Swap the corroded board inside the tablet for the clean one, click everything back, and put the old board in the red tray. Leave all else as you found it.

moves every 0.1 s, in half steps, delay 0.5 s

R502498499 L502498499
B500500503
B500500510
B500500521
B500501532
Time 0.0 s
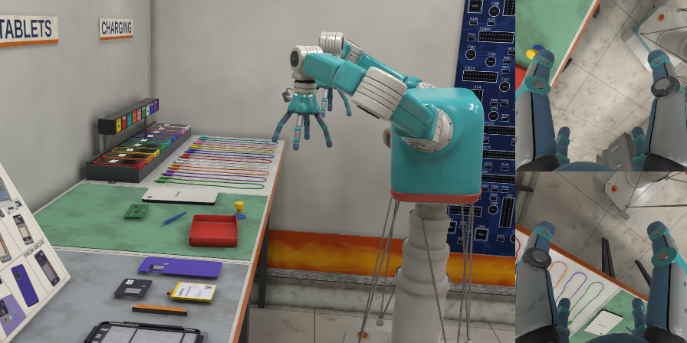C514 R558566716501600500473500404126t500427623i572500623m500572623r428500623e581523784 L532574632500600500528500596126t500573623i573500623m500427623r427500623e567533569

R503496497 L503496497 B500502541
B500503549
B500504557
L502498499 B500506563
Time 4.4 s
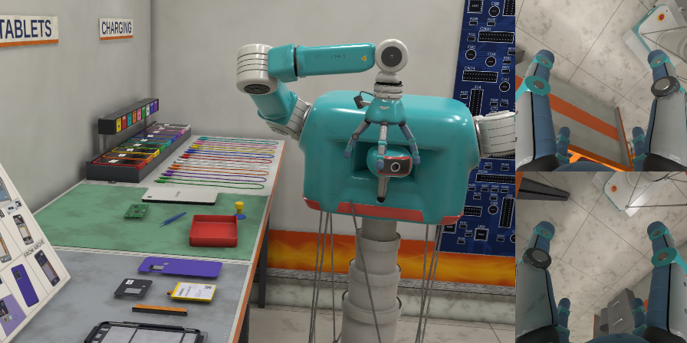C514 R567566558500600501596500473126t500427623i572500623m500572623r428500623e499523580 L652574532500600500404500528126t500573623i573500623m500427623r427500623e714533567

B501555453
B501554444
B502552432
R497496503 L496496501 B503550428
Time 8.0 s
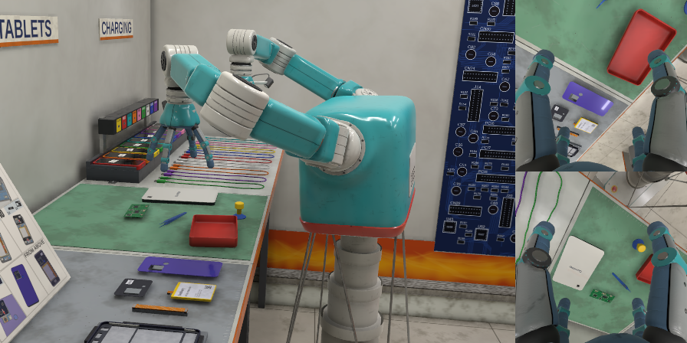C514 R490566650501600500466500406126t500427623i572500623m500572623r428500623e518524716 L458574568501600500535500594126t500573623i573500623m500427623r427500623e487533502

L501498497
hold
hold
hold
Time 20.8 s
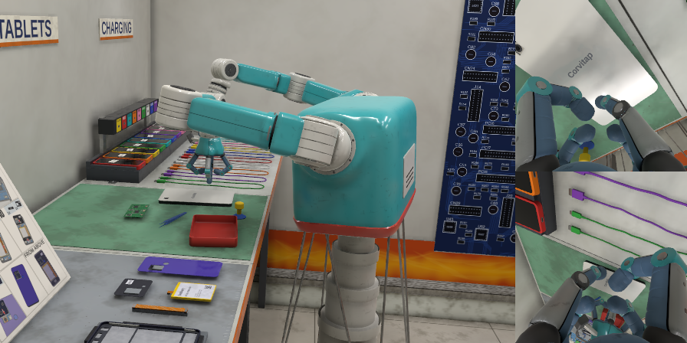C514 R459586703471592474582510443006t500500623i519500591m500519591r481500591e537552750 L471609652500600500499500600006t500500623i519500591m500481591r481500591e457547580

R491514463500486506500 L486488479503466497500
R491514461500486506500 L486488479503464497500
R491514461499484504500 L485488480502464495500
R491514463499484504500 L485490480502466495500
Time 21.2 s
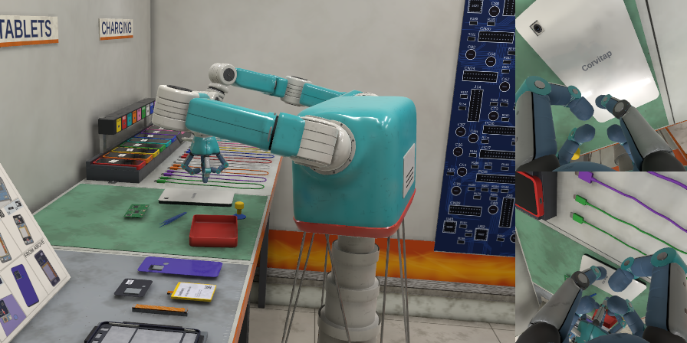C514 R457589695470591470587513453006t500500623i519500591m500519591r481500591e534555748 L467607648503600504473497596006t500500623i520500591m500481591r481500591e455546574

R491514463500486506500 L485490480503466497500
R491512463500486506500 L486488477503466497500
R491512461500484506500e483506481 L486488477503466497500e503488472
R491514461500484506500 L486488479503466497500
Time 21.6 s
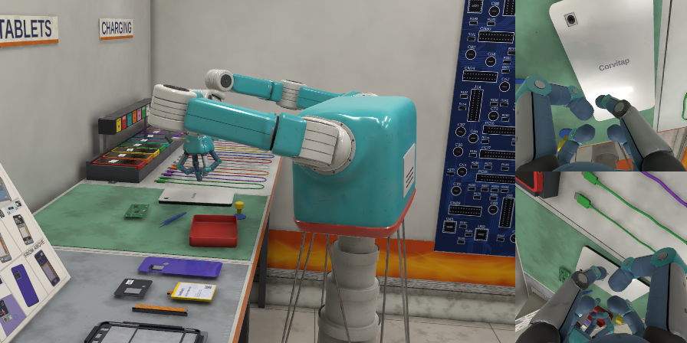C514 R455593687471589466592517464006t500500623i519500591m500519591r481500591e530558745 L464605644505600507448497585006t500500623i520500591m500481591r481500591e455545567

R493512462499484504500 L486488479503466497500
R491514463499486504500 L485488480502466495500
R491514461500486506500 L485488480504466494500
R491514461500484506500 L485488480505466496500
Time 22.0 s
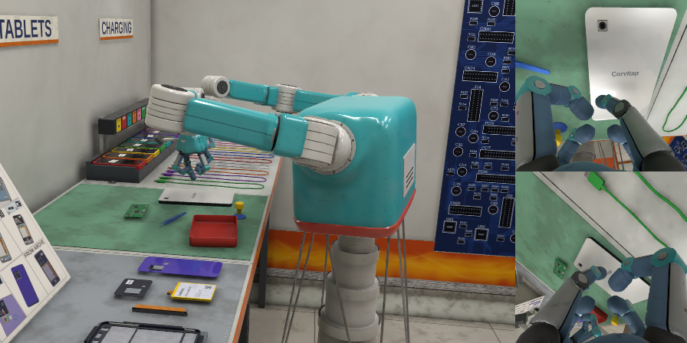C514 R453597678471588463594521474006t500500623i519500591m500519591r481500591e526560741 L460603639506599511427497569006t500500623i520500591m500481591r481500591e455544560

R491512463499484504500 L486488479503466497500
R491512463499486504500 L486488479503466497500
R491514463500486506500 L486488479503466497500
R493514460500484506500 L486488479503466497500
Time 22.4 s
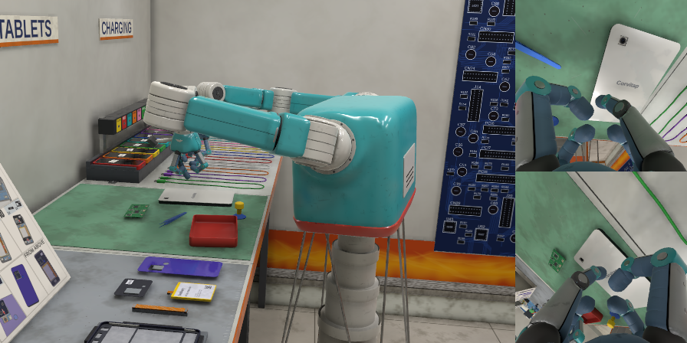C514 R451600670472587459596524486006t500500623i519500591m500519591r481500591e522563736 L457601635506599515412498547006t500500623i520500591m500481591r481500591e455543554

R491514463500484506500 L486488479502464495500
R491514463499486504500 L486488479502464495500
R491512461499486504500 L486488479503466497500
R493508460500484506500 L485488480503466497500
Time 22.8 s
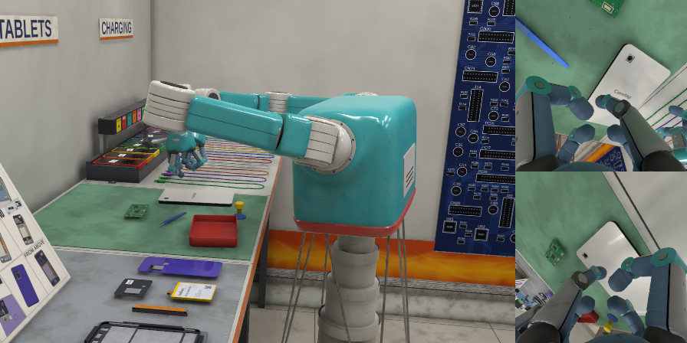C514 R448604661473586456596528497006t500500623i519500591m500519591r481500591e518566730 L453599631504598519403500523006t500500623i520500591m500481591r481500591e456541548

R494508470500484506500 L488490483505466496500
R496510482499486504500 L494492487503468497500
R499506492501492502500 L498496494501480497500
R501498497501498502500
